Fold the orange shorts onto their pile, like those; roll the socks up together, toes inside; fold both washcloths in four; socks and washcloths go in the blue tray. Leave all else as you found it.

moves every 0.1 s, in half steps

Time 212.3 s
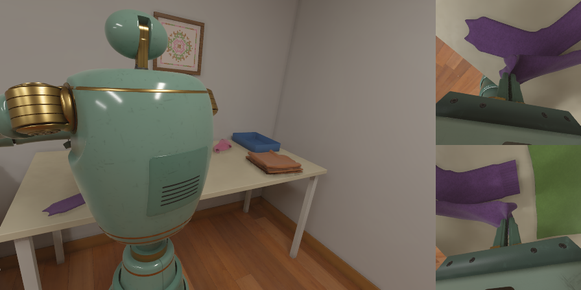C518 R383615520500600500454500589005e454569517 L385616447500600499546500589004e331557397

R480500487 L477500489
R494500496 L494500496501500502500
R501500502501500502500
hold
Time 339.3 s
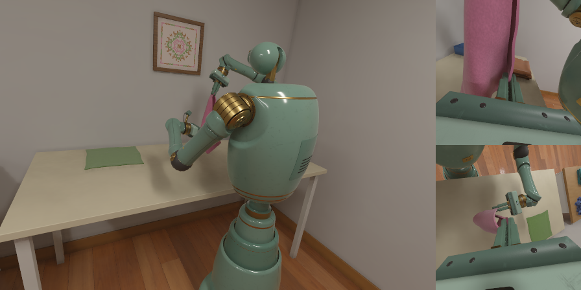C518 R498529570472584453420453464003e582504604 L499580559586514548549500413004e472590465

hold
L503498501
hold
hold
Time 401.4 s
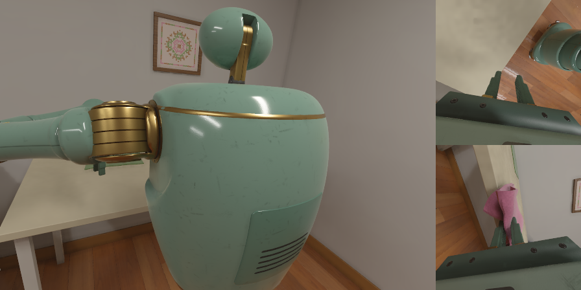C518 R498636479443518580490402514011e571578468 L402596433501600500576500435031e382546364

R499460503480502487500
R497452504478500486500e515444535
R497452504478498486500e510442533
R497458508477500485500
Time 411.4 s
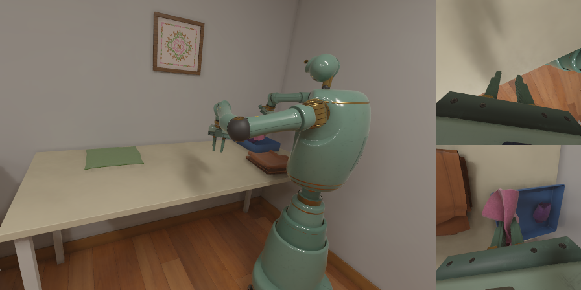C518 R597583655485596523446473579011e679523648 L511596520500600500598500478031e525546449

R551500568504514505500
R549500563504512505500
R532500538503508501500
hold
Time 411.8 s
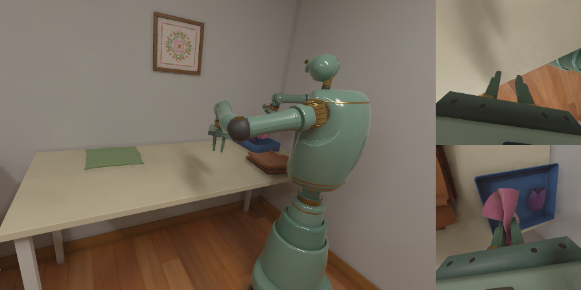C518 R609584669485595526453470583011e688526646 L512596520500600500598500478031e525546449

R500498500
R499498498501502502500
hold
hold
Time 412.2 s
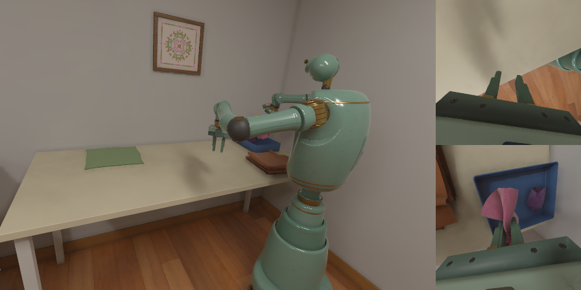C518 R609584669485595527454469583011e689526645 L512596520500600500598500478031e525546449

hold
hold
R500498500501504502500
hold
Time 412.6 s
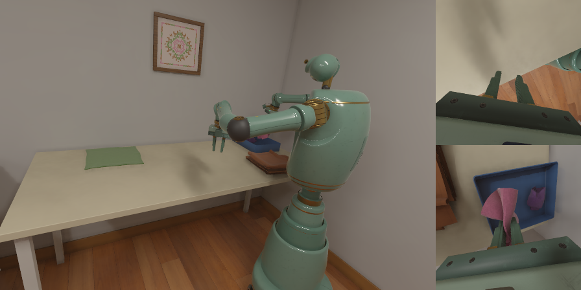C518 R609584669485595527455469584011e689526645 L511596520500600500598500478031e525546449

hold
hold
hold
hold
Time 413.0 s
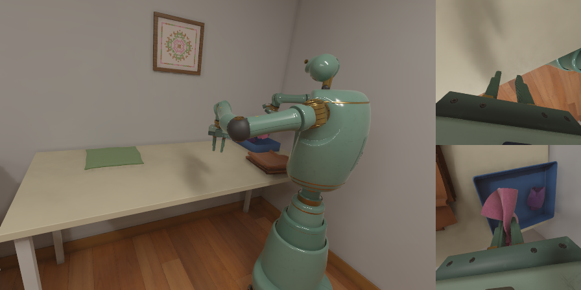C518 R609584669485595527455469584011e689526645 L511596520500600500598500478031e525546449

hold
hold
hold
hold
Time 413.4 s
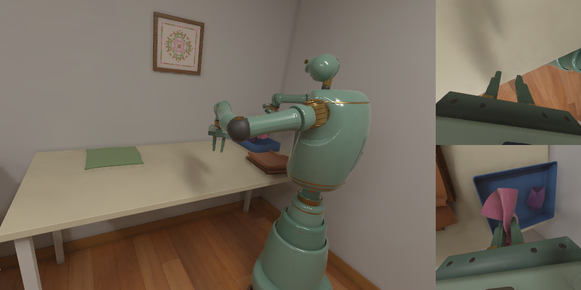C518 R609584669485595527455469584011e689526645 L512596520500600500598500478031e525546449

hold
hold
hold
hold
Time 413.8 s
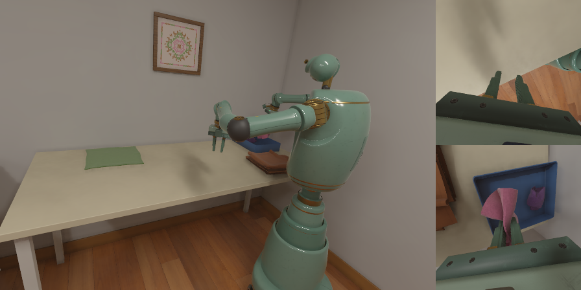C518 R609584669485595527455469584011e689526645 L512596520500600500598500478031e525546449

hold
hold
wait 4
R494510523503502501500
R484522546504502503500
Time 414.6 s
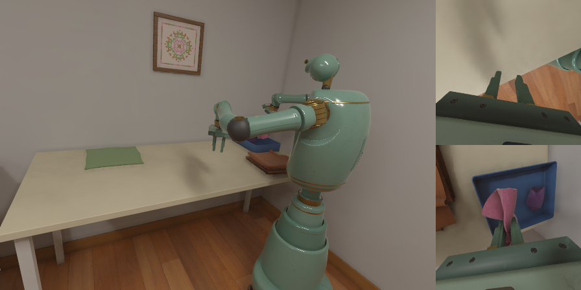C518 R608584671485595528455469584011e688526646 L512596520500600500598500478031e525546449

R481526556504504503500e475494508
R483524555506504504500e472496507
R483520555
R483524555506502504500
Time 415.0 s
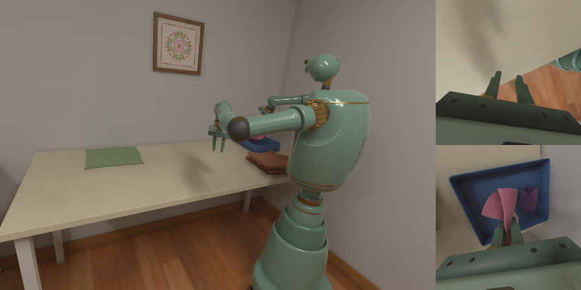C518 R604590683485594530456466583011e681526647 L512596520500600500597500478031e525546449

R481524556506504504500
R483522551506504504500
R491512531
R497502513
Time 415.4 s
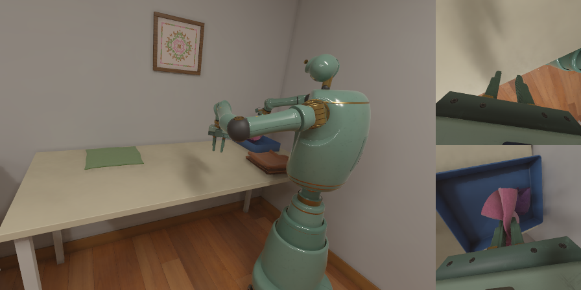C518 R601595693484593533458463583011e675527649 L511596520500600500598500478031e525546449

hold
hold
R502498499501500502500
hold
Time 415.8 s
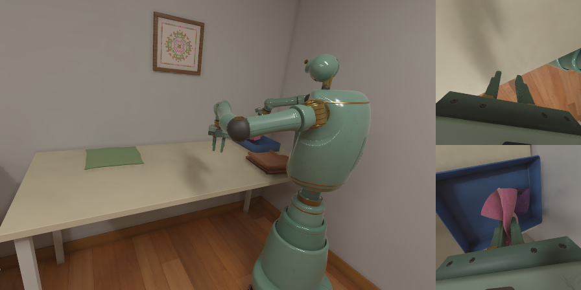C518 R601595693483593533458463583011e675527648 L511596520500600500598500478031e525546449

R499508503
R496520506504502503500
R497528508506502504500
R497528508506500504500
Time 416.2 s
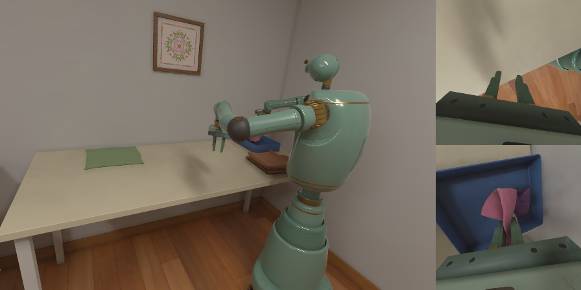C518 R600598694483592534458461582011e674529649 L511596520500600500598500478031e525546449

R496528506506500504500
R496528506
R498526501506502504500
R504524494507500505500
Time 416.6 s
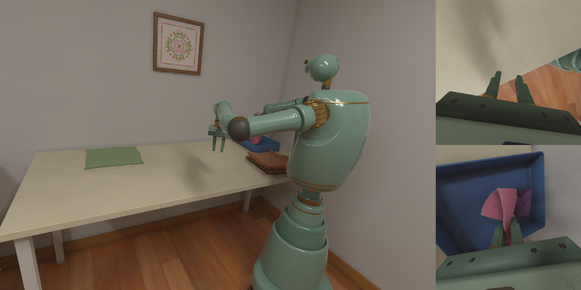C518 R599605696481591537459458581011e673531649 L511596520500600500598500478031e525546449

R508522489507500505500
R509522487508500503500
R508520485508500503500
R508516485509500505500
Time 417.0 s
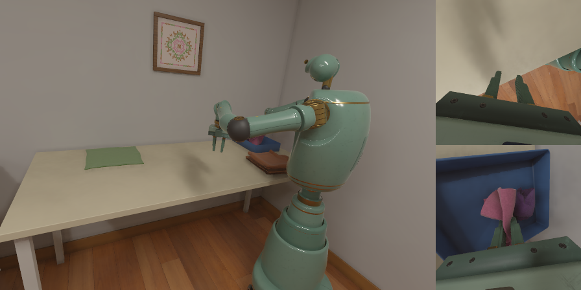C518 R601610693479588542460453578011e675533648 L511596520500600500598500478031e525546449

R510514484507500505500
R509514482507500505500
R509514482509500505500
R509514482509500505500
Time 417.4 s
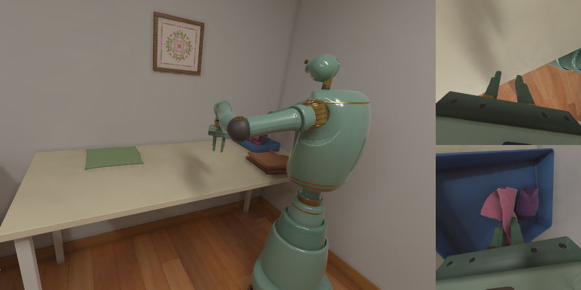C518 R602614690476586546461448576011e679534648 L512596520500600500598500478031e525546449

R508516480509500505500
R510520479507500505500
R510522479507500505500
R512524479508500503500
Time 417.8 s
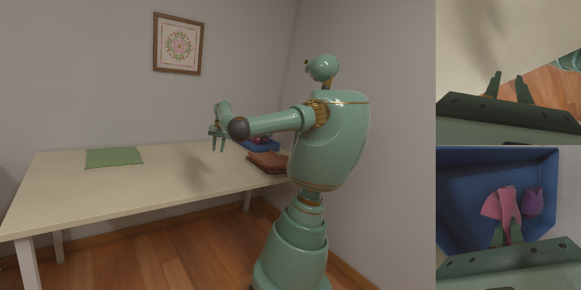C518 R605619685473582551463443573011e681536647 L512596520500600500598500478031e525546449

R511522481508500503500
R511522481509500505500
R510524479509500505500
R511526481509500505500
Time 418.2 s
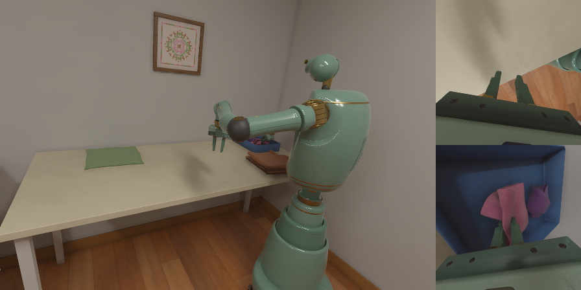C518 R607623681472579555464438570011e682539647 L511596520500600500598500478031e525546449

R511526481509500505500
R511526481510500506500e493510499
R507518488e491508500
R502506495
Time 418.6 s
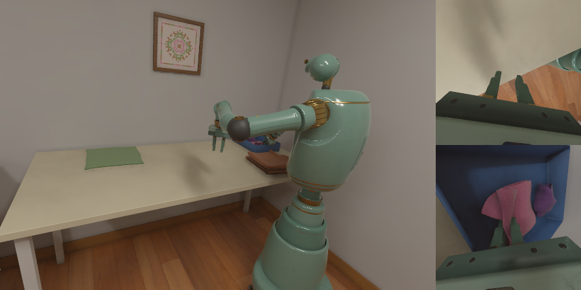C518 R609629677469574559466433566011e681541647 L512596520500600500598500478031e525546449

hold
hold
R503498496499500498500
R505498491496500495500
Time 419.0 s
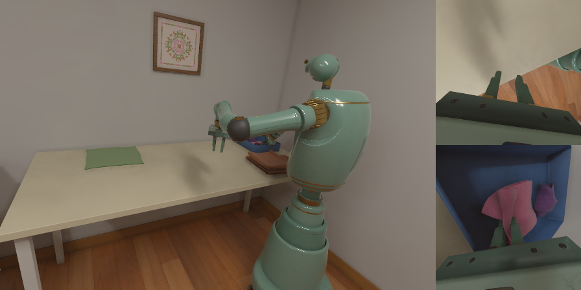C518 R609629677470575559466434567011e681541647 L512596520500600500598500478031e525546449

R506498490494500496500
R506498490492500497500
R505498488491500495500
R505496488491500495500
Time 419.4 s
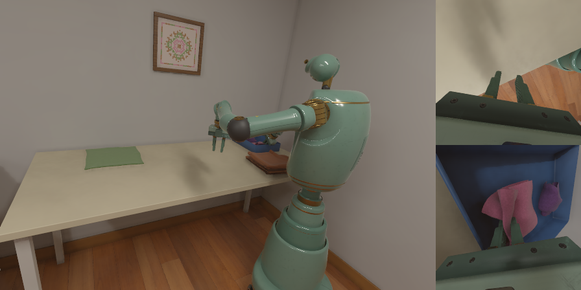C518 R610629674472579554464439570011e682540647 L512596520500600500598500478031e525546449

R506496490491500495500
R506498490491500495500
hold
hold
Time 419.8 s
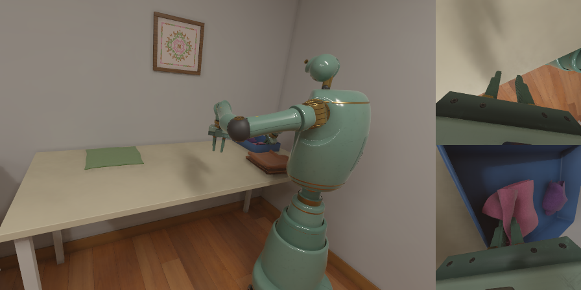C518 R611629673474582550462443573011e683539646 L512596520500600500598500478031e525546449

hold
hold
R499496503498500501510
R498494505500500500516
R497492508
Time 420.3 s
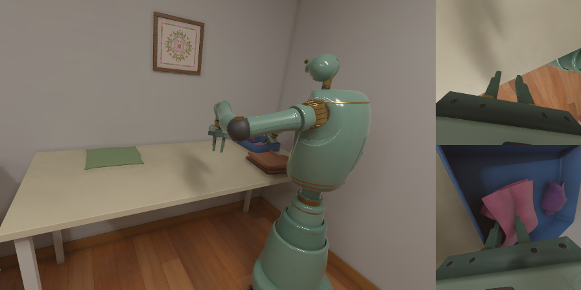C518 R611628673474583550462444574027e683539646 L512596520500600500598500478031e525546449

R495492509499500498514
R495492509
R496492506
R499486498
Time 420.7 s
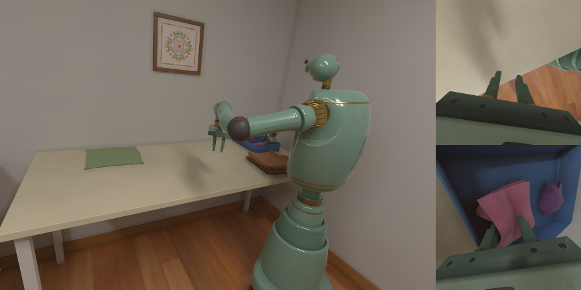C518 R610627675475583550462444574041e682538647 L511596520500600500598500478031e525546449

R505478491498500501500
R509476487497500499500
R509476487
R507476488497500499500
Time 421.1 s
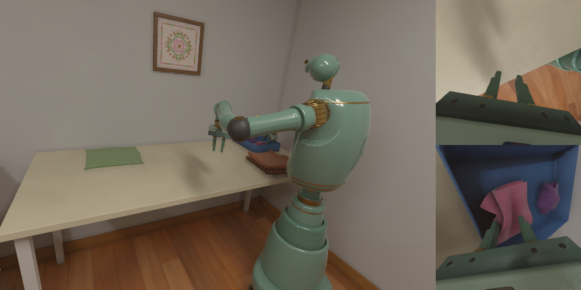C518 R611622673475584549462445574041e686536646 L512596520500600500598500478031e525546449

R507476488
R507476488
R505474488496500497500
R500462496487502491500
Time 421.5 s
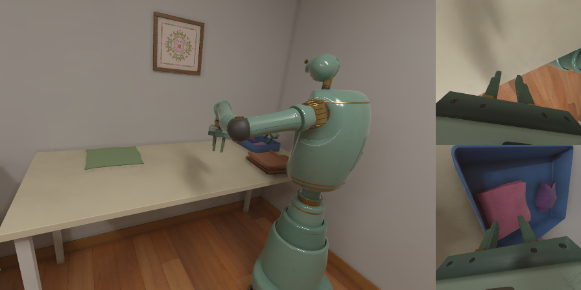C518 R613617670476585547461447575041e689535645 L512596520500600500598500478031e525546449

R491448500476500487503
R487442502472500485500
R487442502472502485500
R479442502475508490500
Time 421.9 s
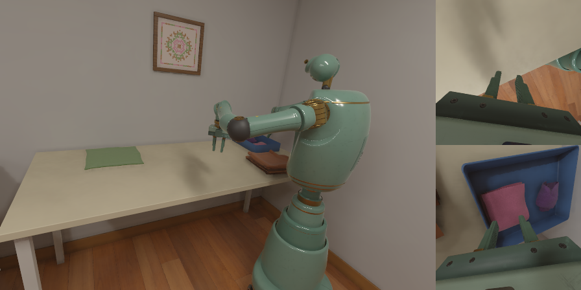C518 R611605670485594530458466584044e687531646 L512596520500600500598500478031e525546449

R470444502479516494504
R465446502480520496500e456476510
R465446502480520496500
R466446503482520495500
